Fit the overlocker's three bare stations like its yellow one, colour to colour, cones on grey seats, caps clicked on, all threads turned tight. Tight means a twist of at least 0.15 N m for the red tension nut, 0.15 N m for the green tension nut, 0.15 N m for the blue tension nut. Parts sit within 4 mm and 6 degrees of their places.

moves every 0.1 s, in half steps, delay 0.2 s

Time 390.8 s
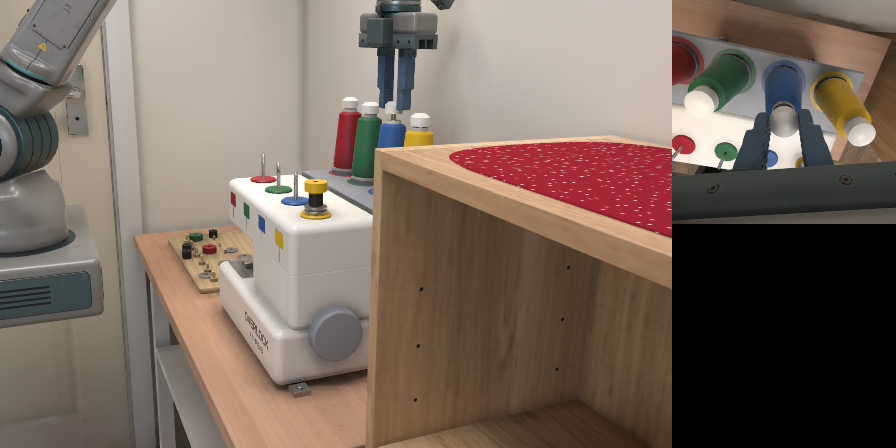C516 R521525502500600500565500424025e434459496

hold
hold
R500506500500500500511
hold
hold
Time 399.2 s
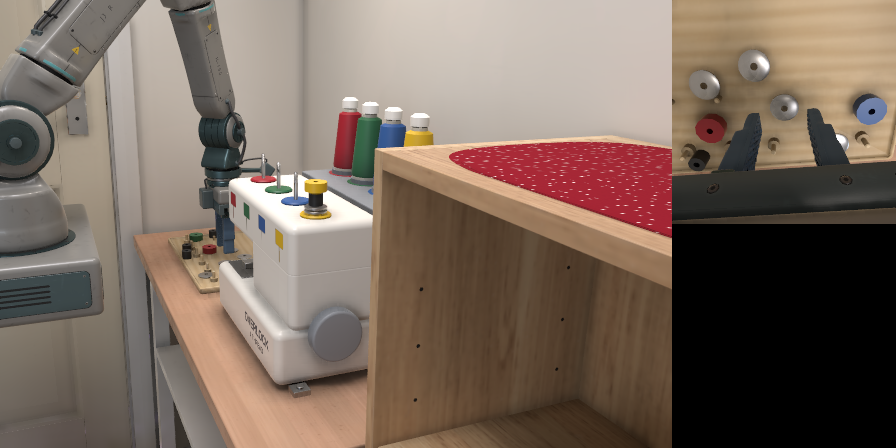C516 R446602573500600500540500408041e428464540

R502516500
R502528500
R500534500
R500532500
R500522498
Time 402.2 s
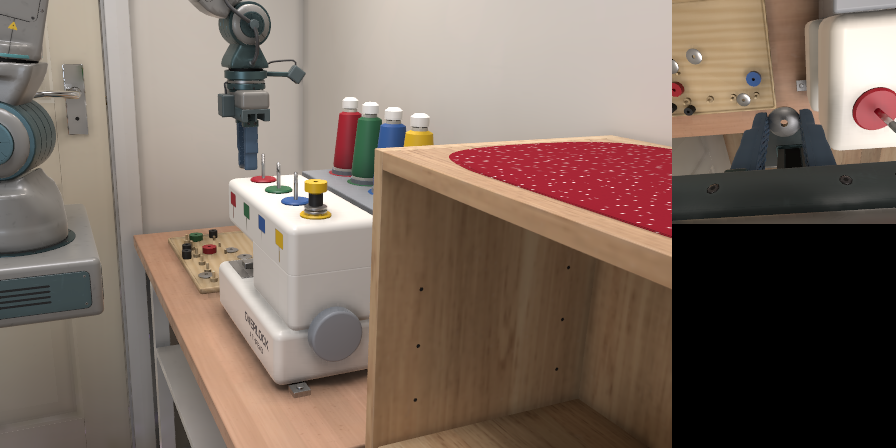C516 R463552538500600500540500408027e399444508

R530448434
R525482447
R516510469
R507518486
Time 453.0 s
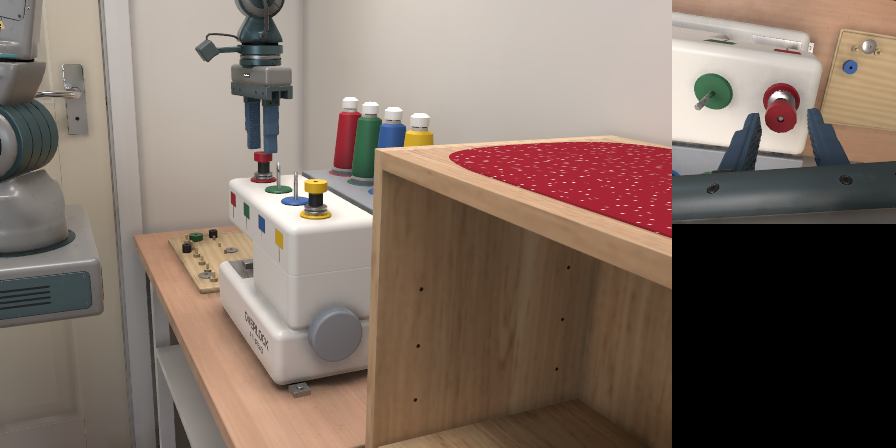C516 R470542524500600500431500572041e394443504

R471530582498392500500
R473544582500394500500e532504500
R475552577500394502500e542508499
R475554573500394502500e550510499
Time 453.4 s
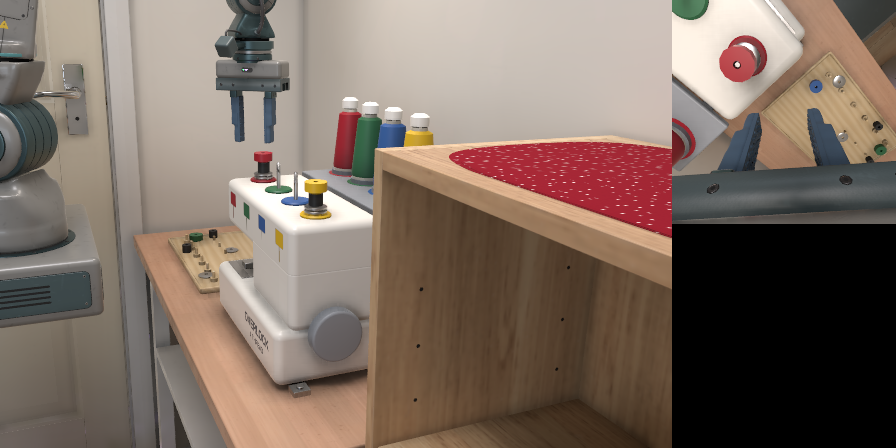C516 R464545540500600500400500507041e396443506

R475558575500392500500
R475558573502392500500
R474560570500394500500
R476562571500394500500
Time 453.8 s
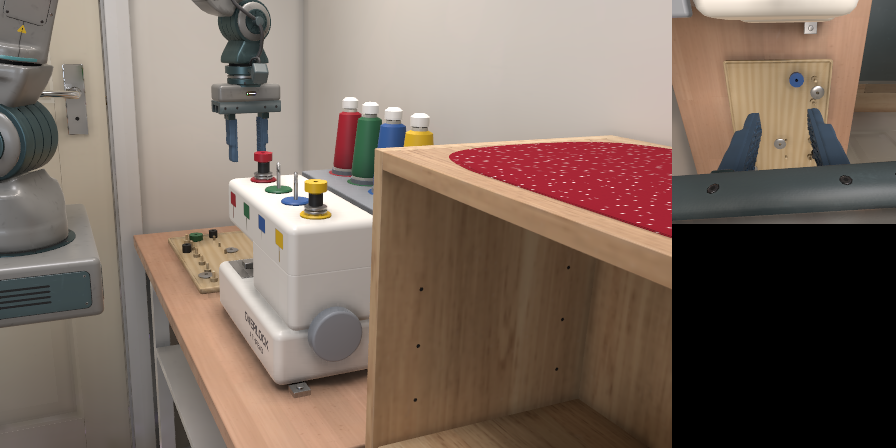C516 R460555553500600499416500445041e403445506

R476562571500394500500e581534513
R478562569500394500500e587542516
R478562567500394500500
R476564569500394500500
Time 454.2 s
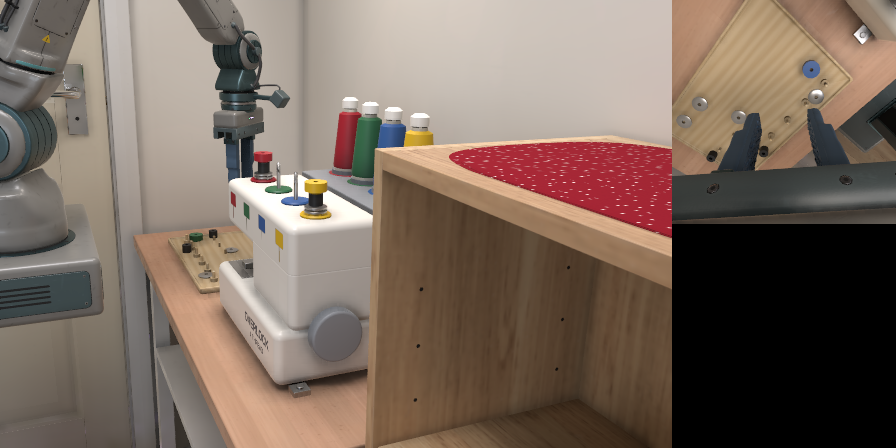C516 R455567566500600499475499403041e418450509

R476564569500416500500
R478564567500454500500
R478566565
R478570563
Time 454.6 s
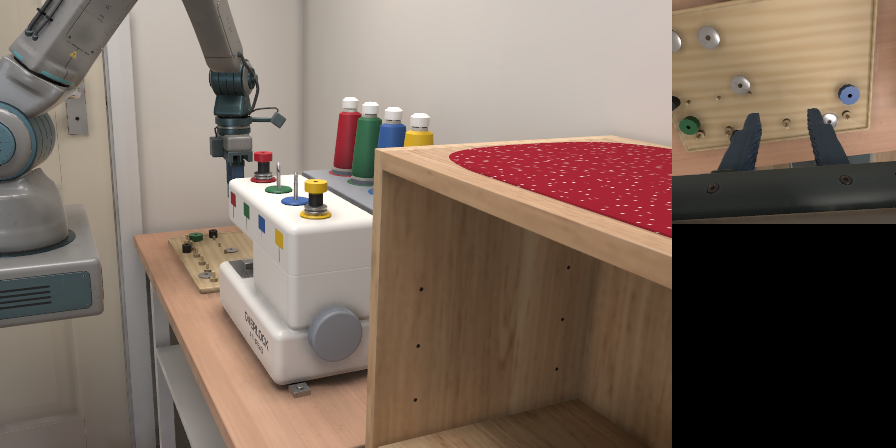C516 R450580580500600499538499408041e434460516

R481572553
R486572539e526548558
R491562523
R497544510502500500500
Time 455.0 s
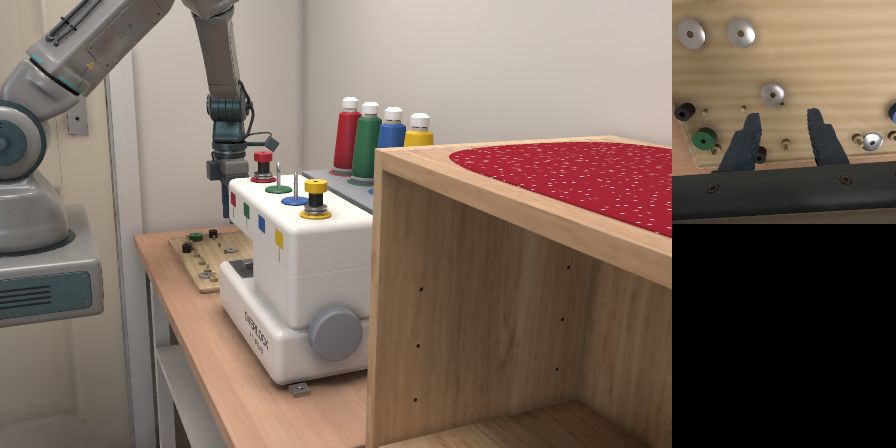C516 R446594592500600499540499408041e441469530

R500524504
hold
R500502500
hold
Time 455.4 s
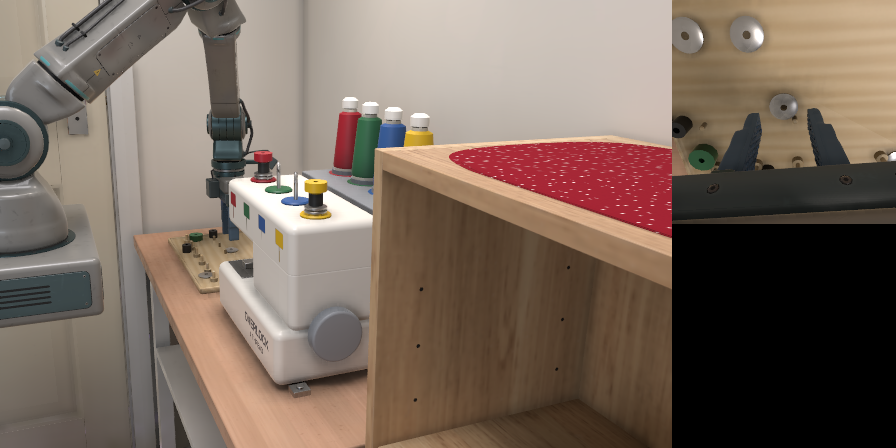C516 R445602594500600500540500408041e444476537

hold
R500506500
R500516500
R500528500
R502534500
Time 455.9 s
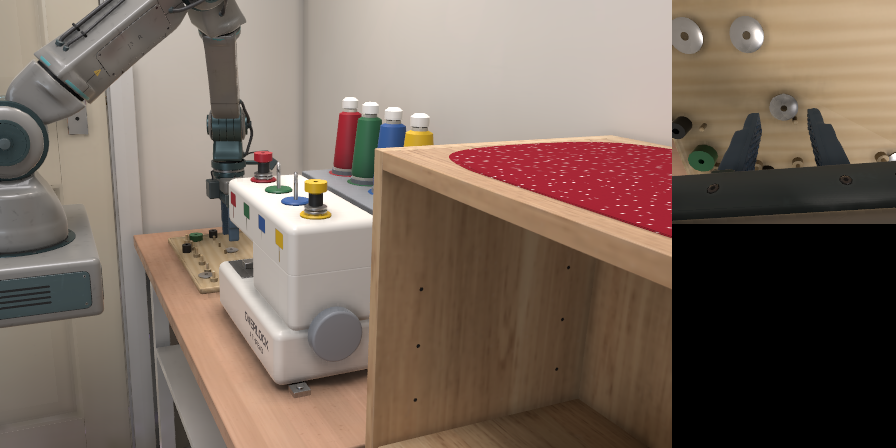C516 R445602594500600500540500408041e444476537

R502530500
R500522500
hold
hold
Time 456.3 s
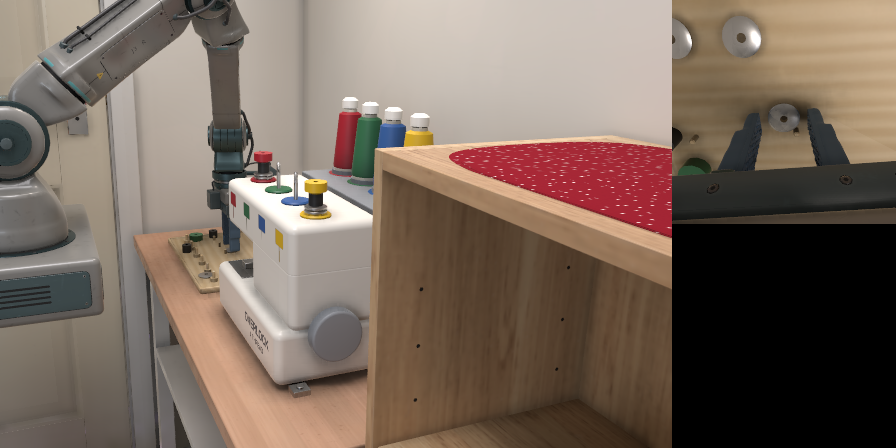C516 R446608594500600500540500408041e445480540

hold
R500500500500500500460
hold
hold
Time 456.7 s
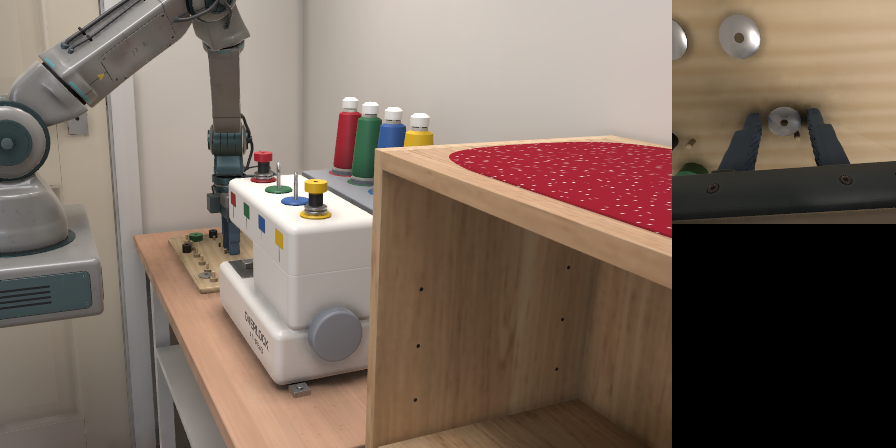C516 R445610594500600500540500408041e446480541

hold
R500498500
R500484500
R500464498
R505434490
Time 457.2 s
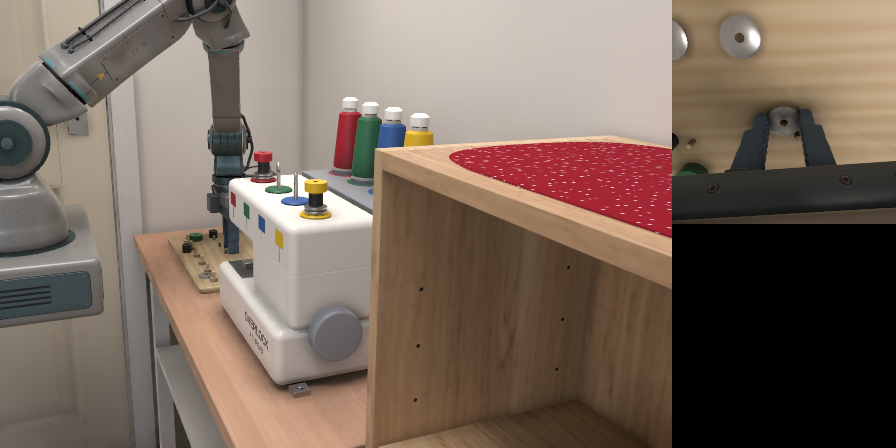C516 R445609594500600500540500408027e446480541

R513412479e484450439
R527398460e481442417
R538396440e474442404
R545398425e464442400
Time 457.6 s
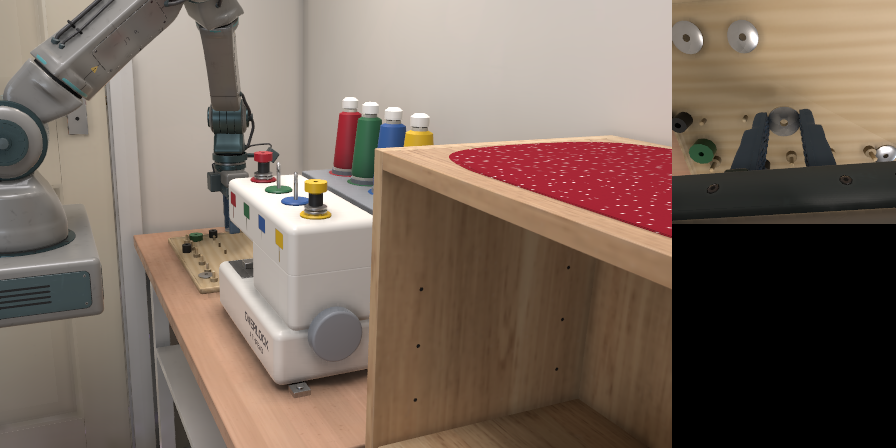C516 R447595591500600500540500408027e443473534

R549400419e458446401
R551402415e452452409
R551404415e445456416
R550406411e439460426
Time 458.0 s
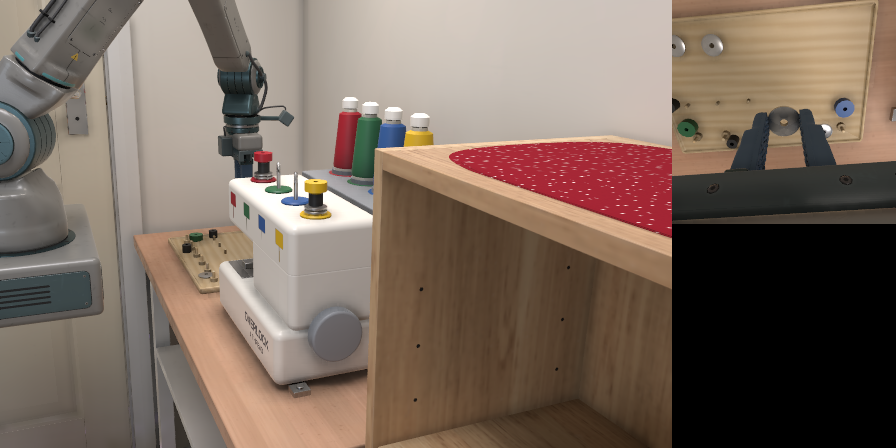C516 R458573575500600500540500408027e434459510

R548410407e436464436
R544416401e431468444
R541420394e429470453
R537428386e428474461
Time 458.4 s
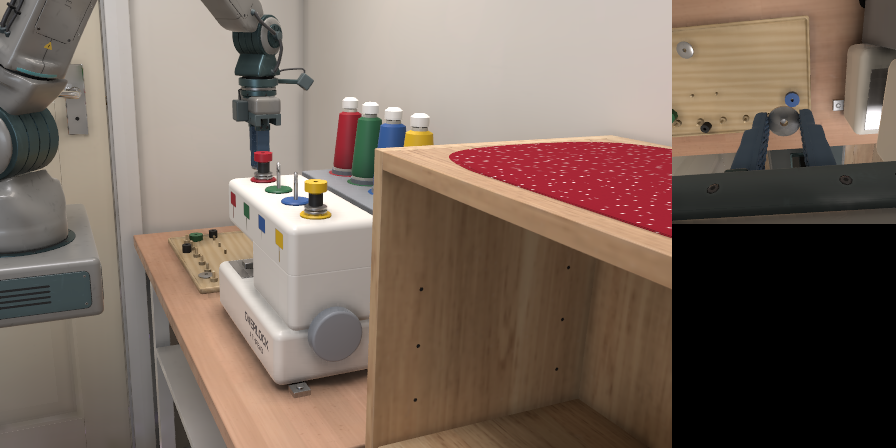C516 R466557559500600500540500408027e424453499

R534436380e432478472
R528448376e435482480
R522456371e441484486
R518466369e453488487
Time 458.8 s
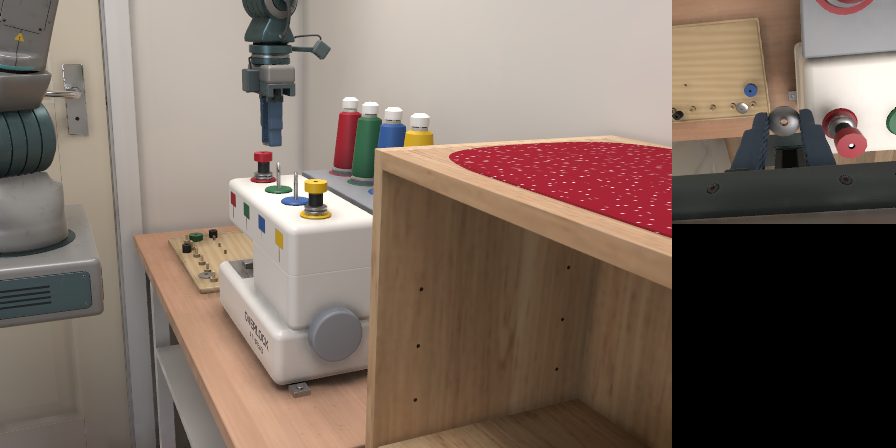C516 R474542533500600501540501408027e406447490

R518476375e467494484
R515500397e487502477
R511522425e504508472
R507534458498500500500e514508475
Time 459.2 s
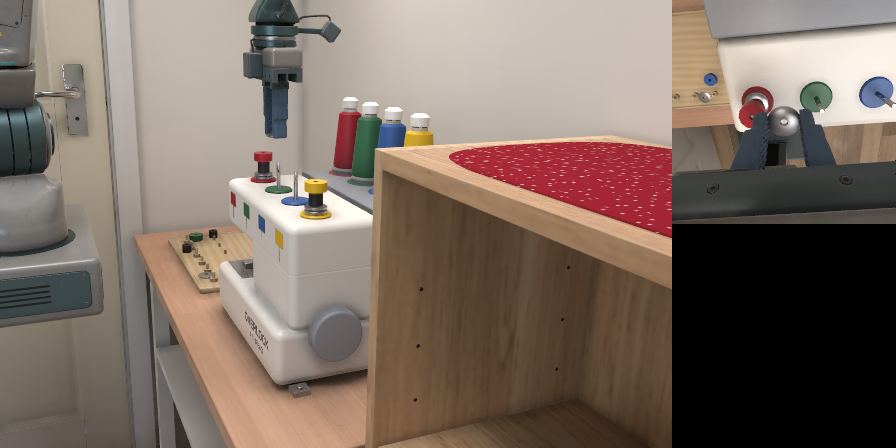C516 R478537509500600501540501408027e399445486

R503530484e513506483
R500516500
hold
R500500500
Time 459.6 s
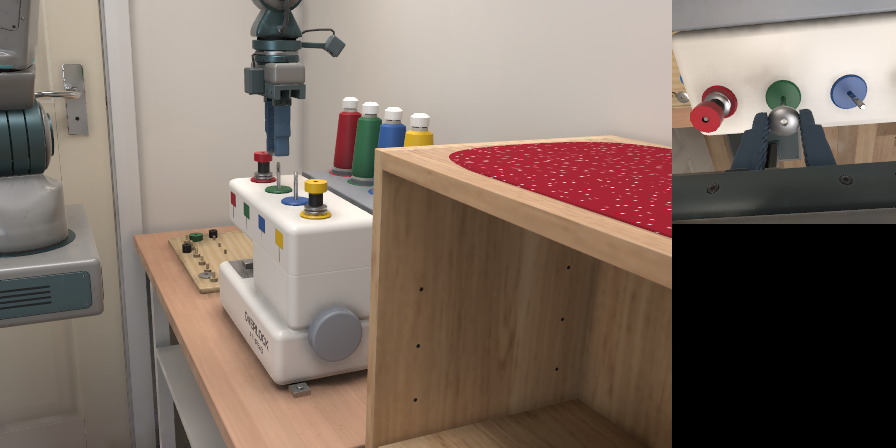C516 R478542504500600500540500408027e401446483

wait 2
R500504500
R502508500
R502514500
R502520502
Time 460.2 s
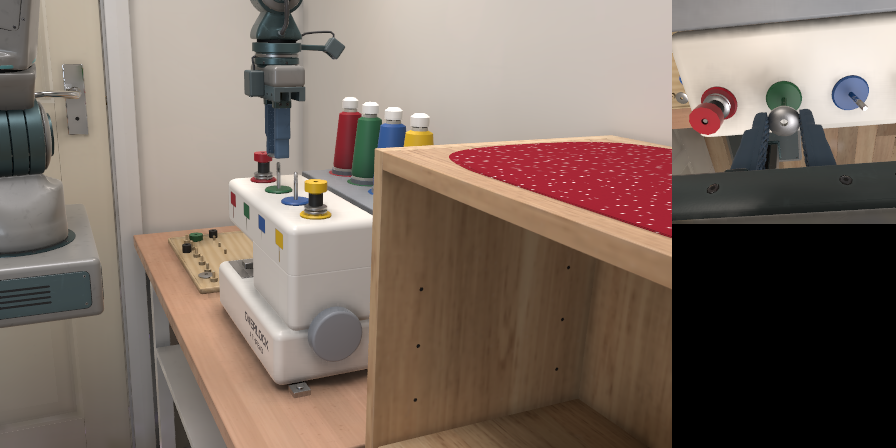C516 R478543504500600500540500408027e402447482

R500534502
R500546500
R500548498
R500538500
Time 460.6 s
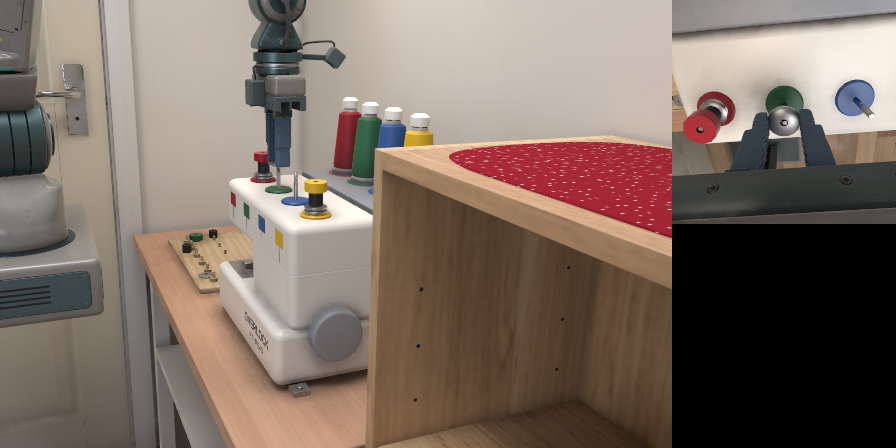C516 R479548504500600500540500408027e405448480

R500522502
R500508500
hold
hold
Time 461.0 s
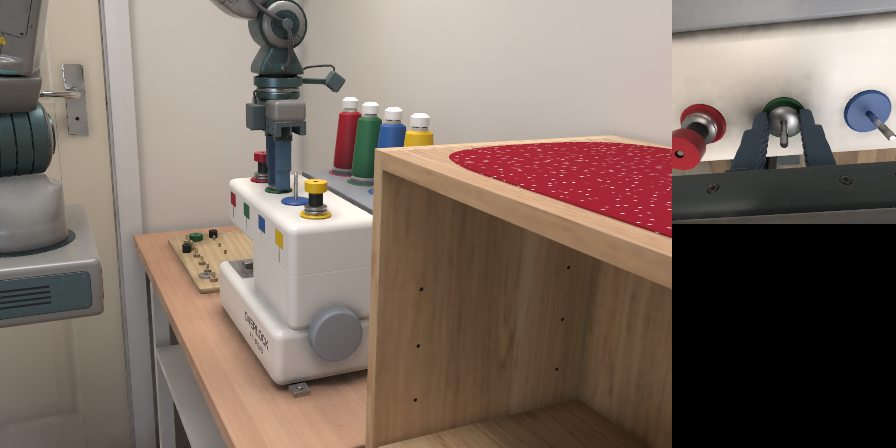C516 R479555504500600500540500408027e408450478

R500502500500500500514
hold
hold
hold
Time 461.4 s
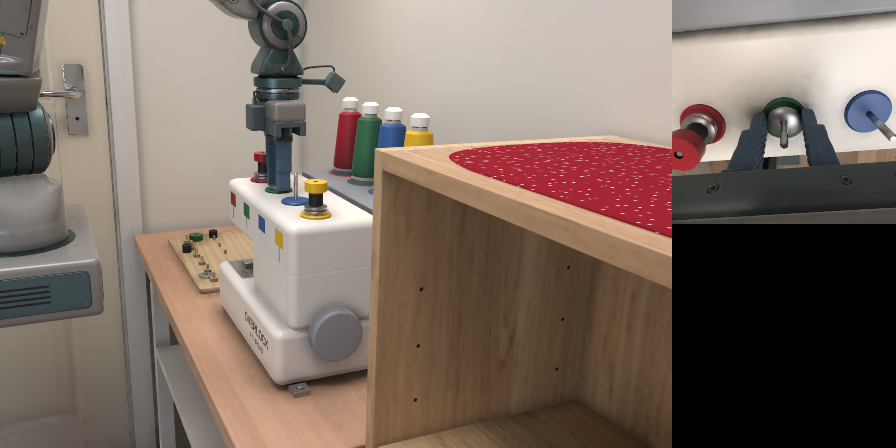C516 R479555504500600500540500408041e408450478

R500490500
R500472500
R502450506
R501428516e468484524
R505432548e482488525
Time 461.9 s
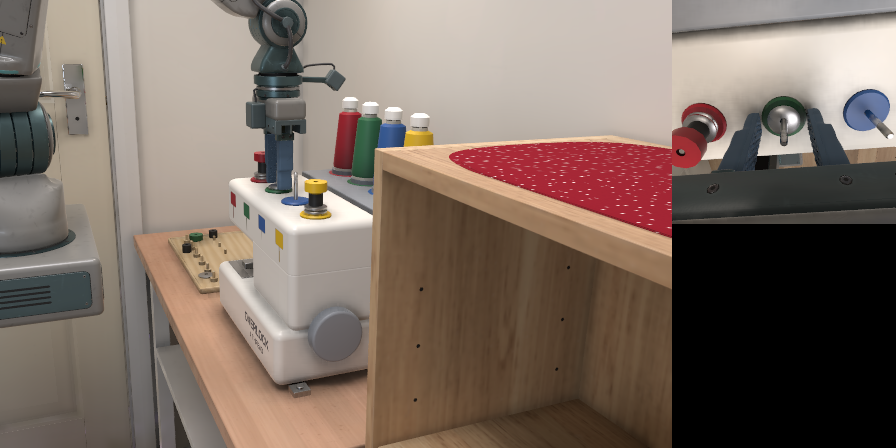C516 R479552504500600500540500408041e406448480

R510458593e515500523
R512492631e547510521
R507514645e565518522
R495530642e570520526
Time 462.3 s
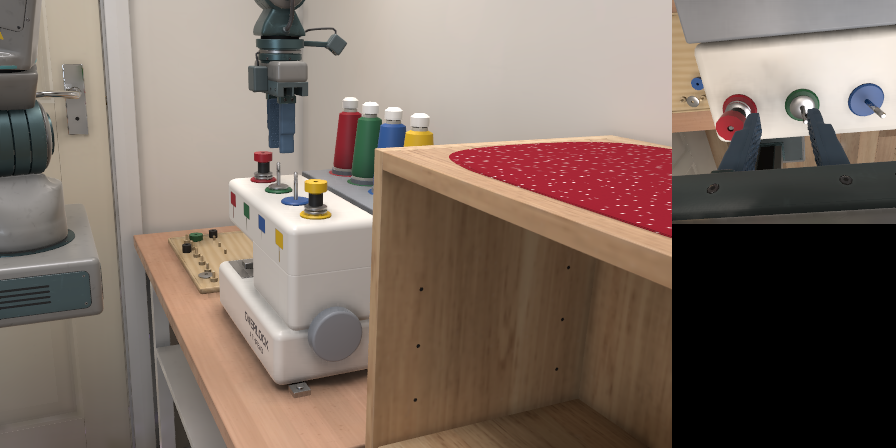C516 R480541517500600500540500408041e407448485

R487546637e572524535
R482558631e571528543
R474568625e571532549
R468576618e569534556
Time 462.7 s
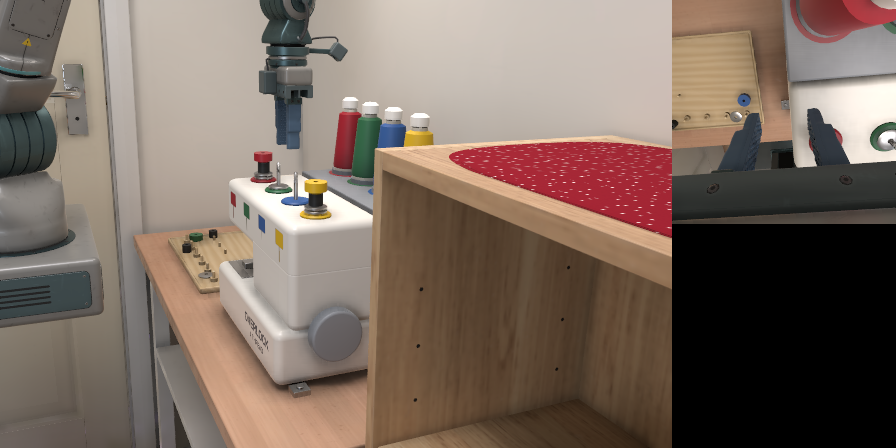C516 R479546541500600499540499408041e418451490

R465582616e568538566
R465584614e563542574
R463582612e559546582
R463582610e552550589
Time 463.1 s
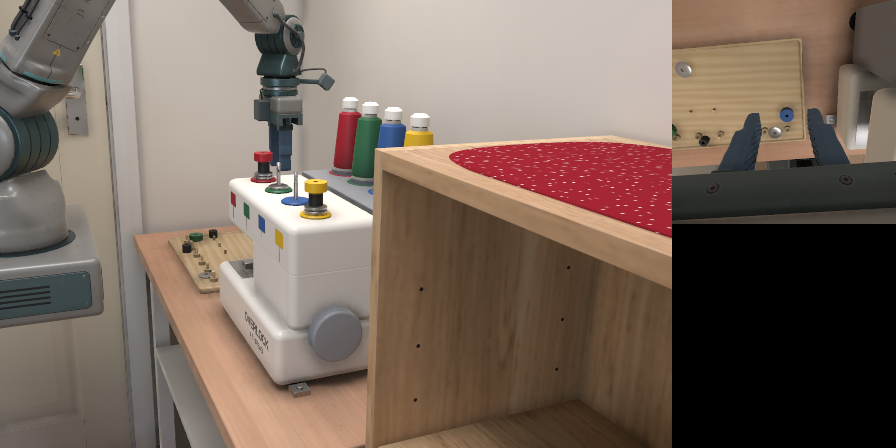C516 R473561565500600499540500408041e432458501

R463584612e544556595
R465586610e538562599
R465588604e530566600
R471586586e525564588
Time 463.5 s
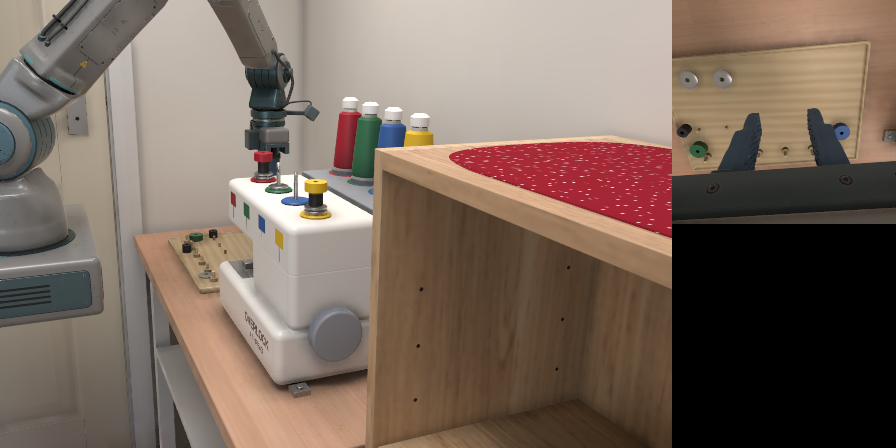C516 R465580590500600499540500408041e445472524

R480584563
R490568535
R495548514
R500526504
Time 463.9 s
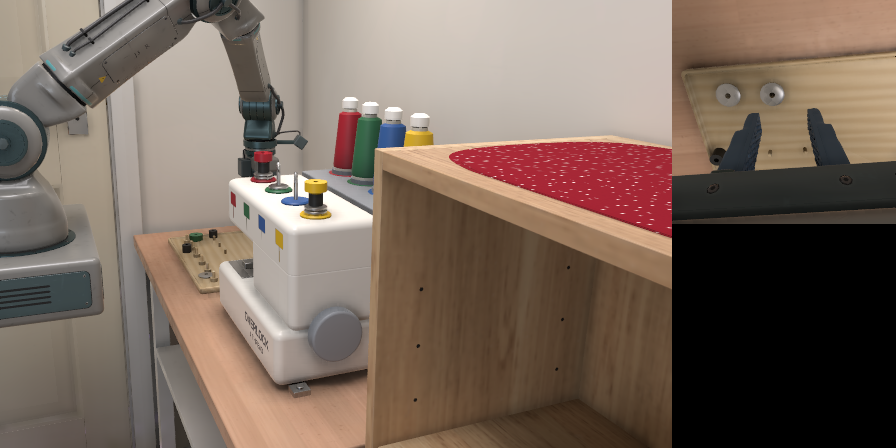C516 R460597606500600499540499408041e449484539

R500512500
hold
hold
hold
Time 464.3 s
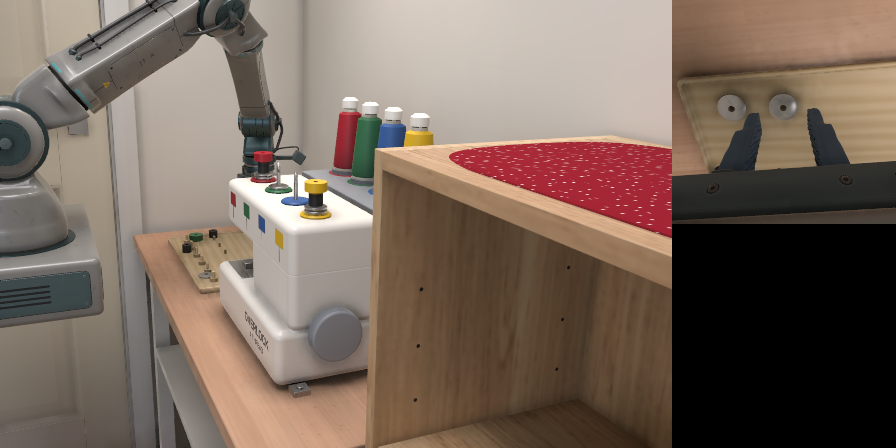C516 R459602607500600500540500408041e450486541

R500506500
R500514502
R500528502
R502534502
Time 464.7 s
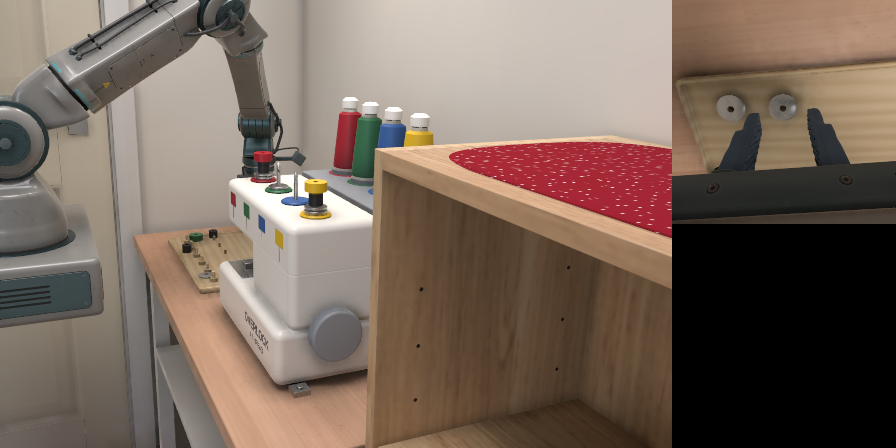C516 R459603607500600500540500408041e450486541

R500530500
R500520500
R500510498
hold
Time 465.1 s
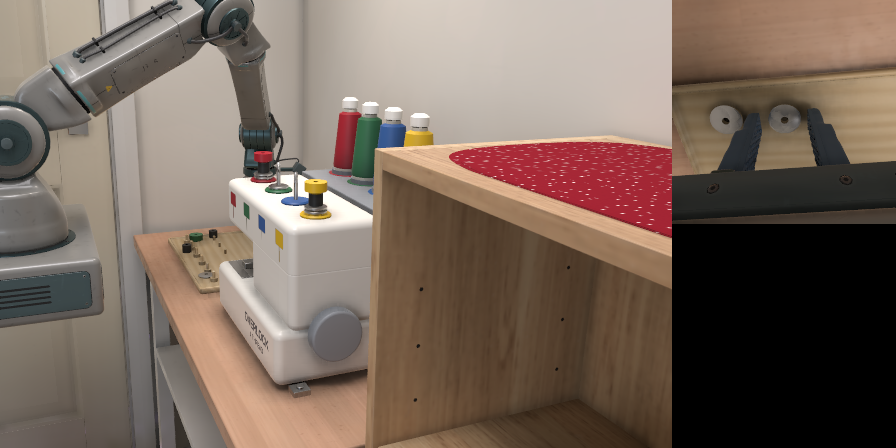C516 R459609607500600500540500408041e451489543

R500500500
hold
hold
R500500500500500500460
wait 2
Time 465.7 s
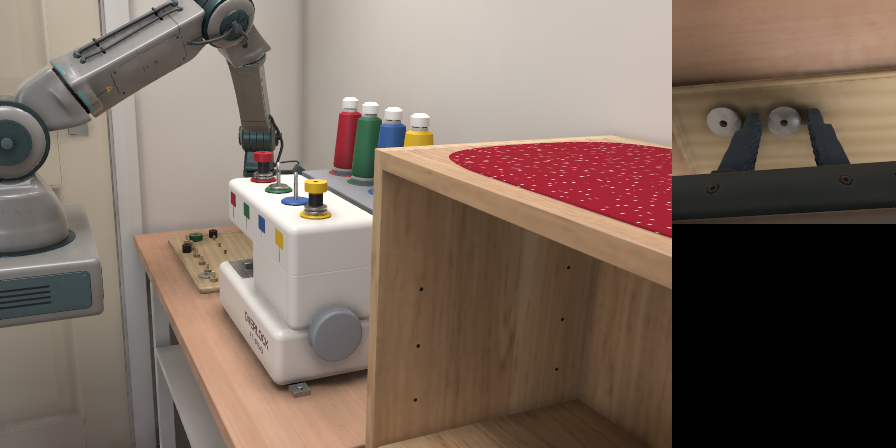C516 R459609607500600500540500408041e451490544

hold
R500490500
R500474500
R501448490e494468472
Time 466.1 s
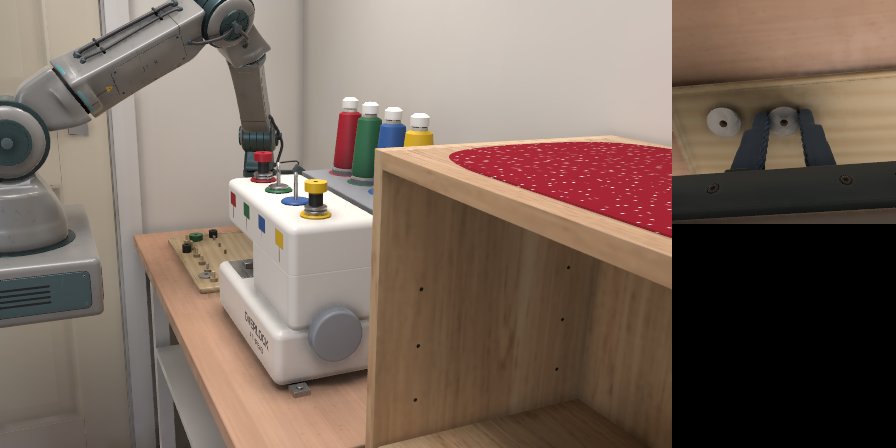C516 R459609607500600500540500408027e451490544

R504424470e489450451
R512406445e482432429
R515400421e474422410
R518400405e466422400
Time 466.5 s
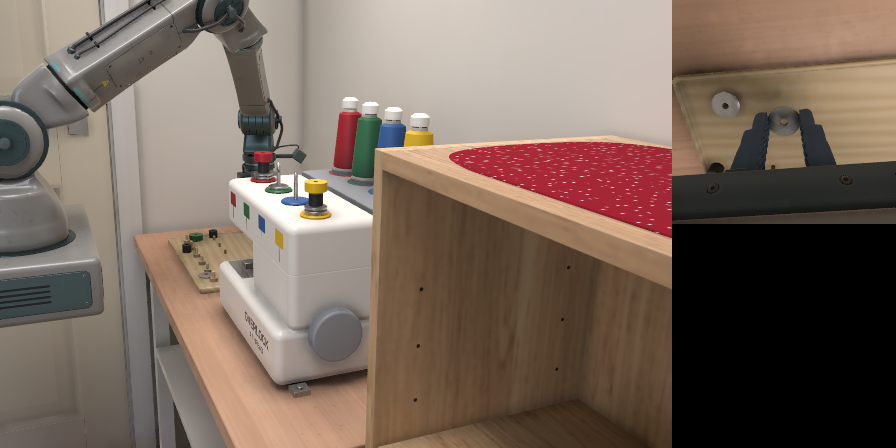C516 R460598604500600500540500408027e450484539

R518400399e458426397
R518400399e448430401
R518400399e440434406
R518404397e431438412
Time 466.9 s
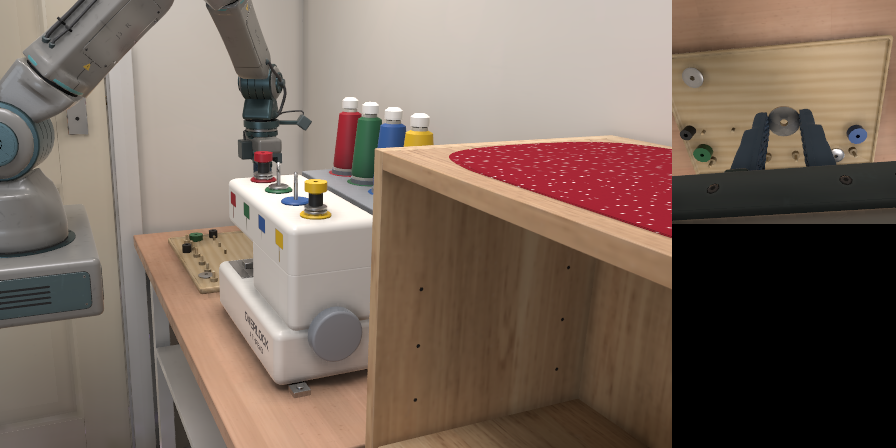C516 R464576583500600500540500408027e440465515

R519408393e423444419
R519414389e416452427
R521418385e414458438
R522426379e413462450
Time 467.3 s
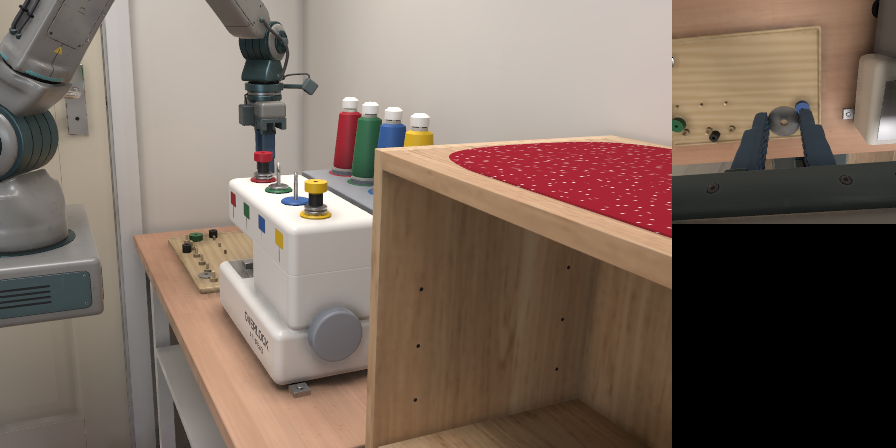C516 R468557562500600500540500408027e425454499

R524434375e416468463
R524442371e422474473
R524450369e431480482
R524458367e445486484
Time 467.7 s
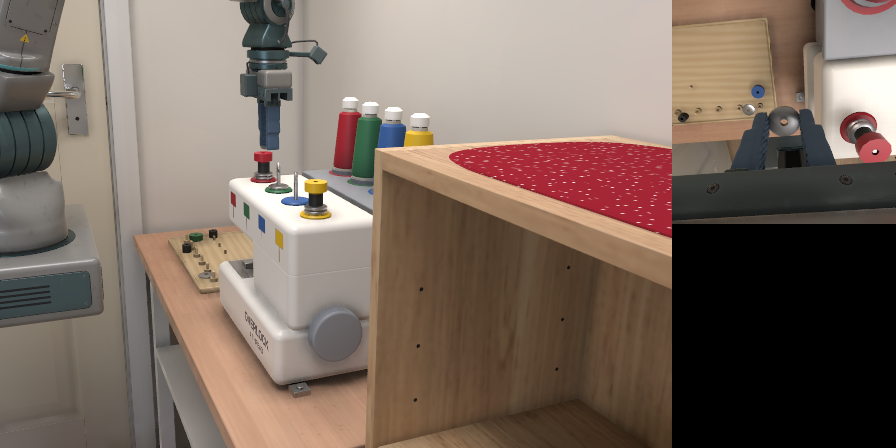C516 R472545541500600500540500408027e412448492

R524466367e459492483
R522482381e477498479
R516508405e496506470
R512526439
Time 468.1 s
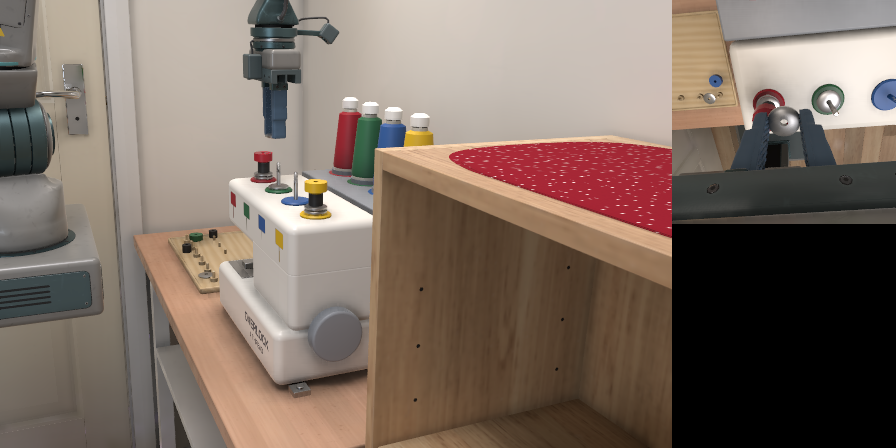C516 R477537512500600500540500408027e399445487

R506532470
R502524494
hold
hold
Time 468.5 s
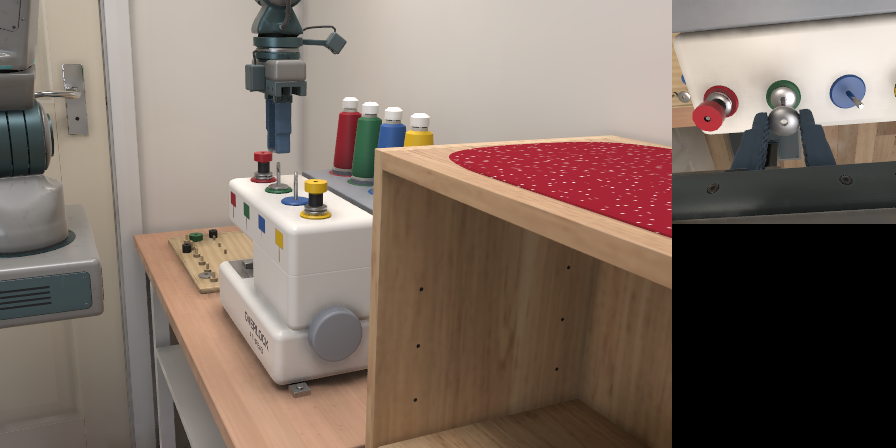C516 R479541504500600500540500408027e401447483

hold
hold
R500504500
R500510498
R500514498
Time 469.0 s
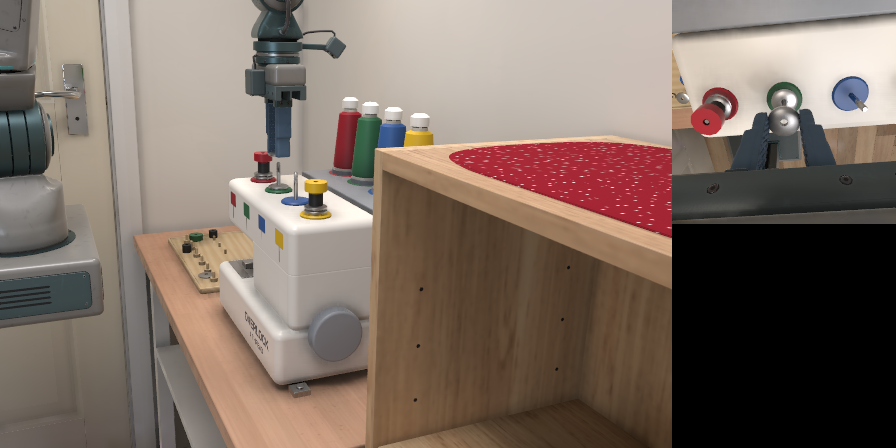C516 R479542504500600500540500408027e402447482

R500518500
R500530502
R500542500
R500542500
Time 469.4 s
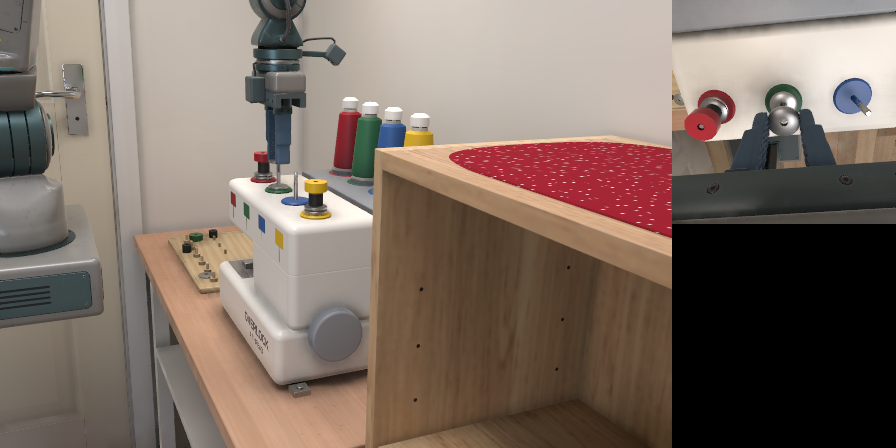C516 R479546504500600500540500408027e404448481

R500534500
R500518500
R500508500
hold
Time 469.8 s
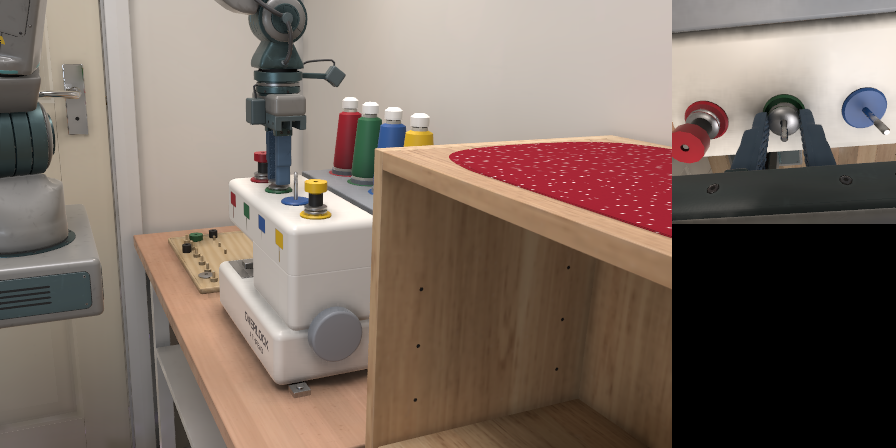C516 R479553504500600500540500408027e407449479

hold
R498502500500500500514
hold
hold
hold
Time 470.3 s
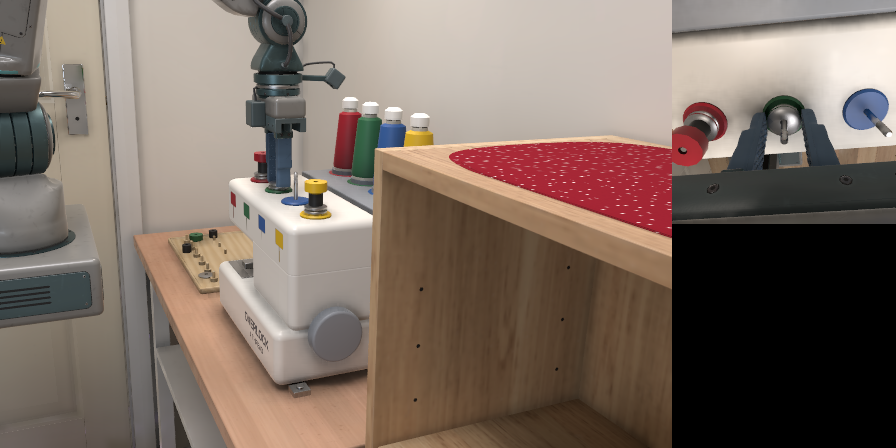C516 R479553504500600500540500408041e408449479

R502490500
R502476500
R500452502
R498428508e462482526
R490422535500498500489e462480536
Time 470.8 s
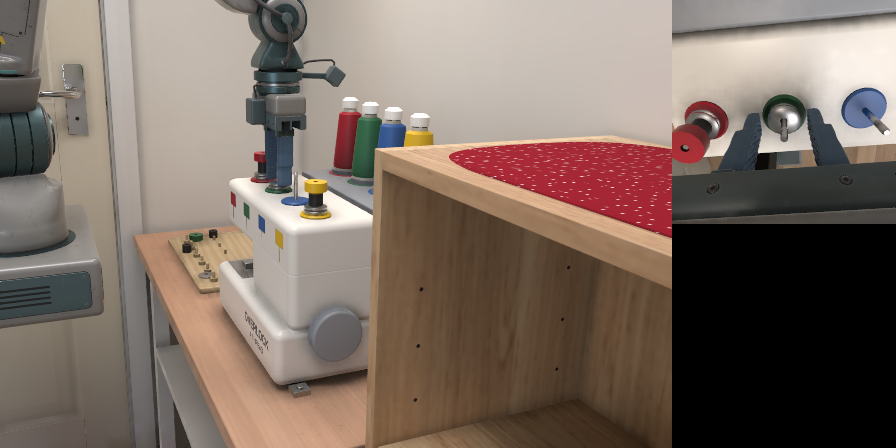C516 R479551504500600500540500408041e405448480

R481438575500490500500
R471466608500484500500
R462492624500480500500
R454516623500478500500
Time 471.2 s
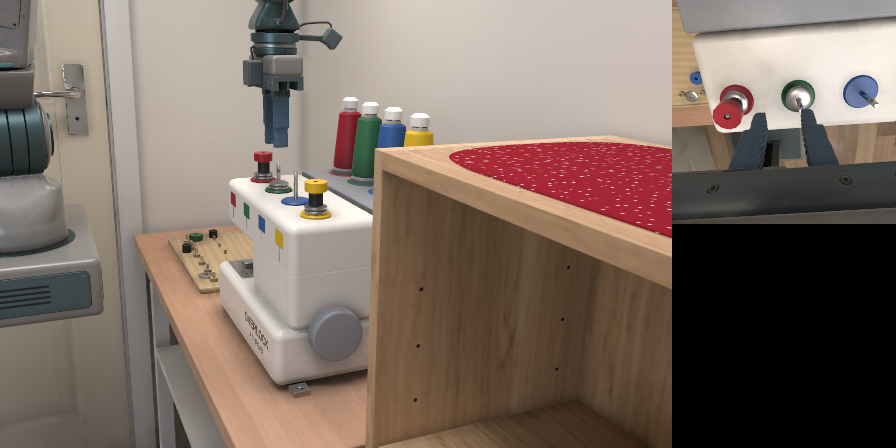C516 R477538511500600500542500409030e400445486

R447538617502476500500e521504513
R441554609502476500500
R438564600502478502500
R434572596500478502500
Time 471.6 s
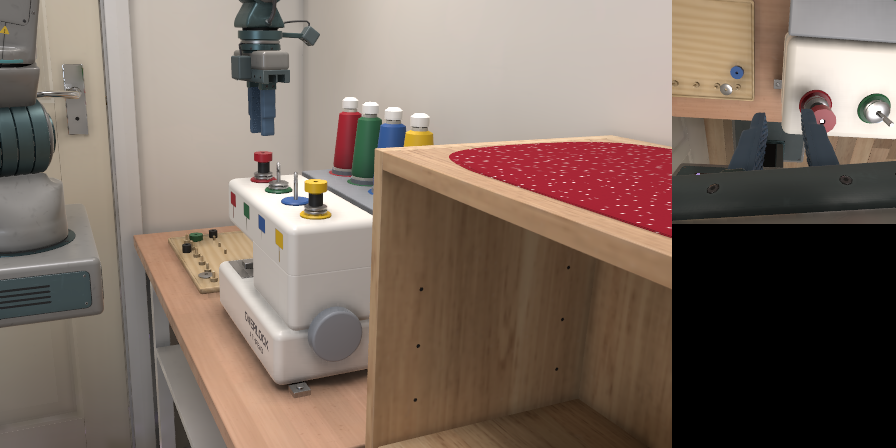C516 R468540535500600499555499417030e400444493

R432578590500478500500
R431582584500476500500
R431582584502476500500
R431584584502476500500e577534553
